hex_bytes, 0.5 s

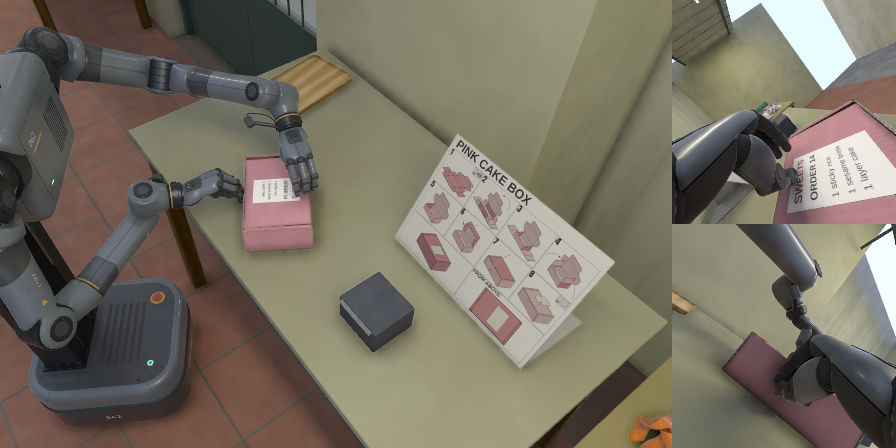R -251 1057 968, 67 71 21, 68 -71 21, 0, tips 17 42 123, 24 54 124, 6 52 124, -13 52 121. L -90 1000 935, 14 91 -40, -30 42 86, 25, tips 17 -27 123, 25 -68 124, 6 -68 124, -14 -68 121. Base. Camera 1107, 0 77 63, 100 0 0

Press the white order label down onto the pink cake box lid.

80A7EA7F3800800800FFF8007D681480181E7FE80081880580781B7FF8017E97D78008008008337F28C480581078E8008007867FF7ED78C804800800800
